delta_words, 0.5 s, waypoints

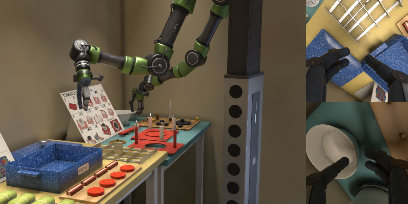R -116 473 2557, -20 96 20, 68 28 -68, 28, tips 0 -23 146, 12 22 146, -12 22 146. L -283 282 1648, 0 100 0, 36 0 -93, 27, tips 0 23 145, 12 -21 147, -12 -21 147. Base. Camera 536, 0 16 99, 100 0 0

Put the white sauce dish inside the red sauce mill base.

R left 5 down 28 away 5 close 18t500513496i500490498m500490498 L right 0t500500501i500500500m500500500 B500500500
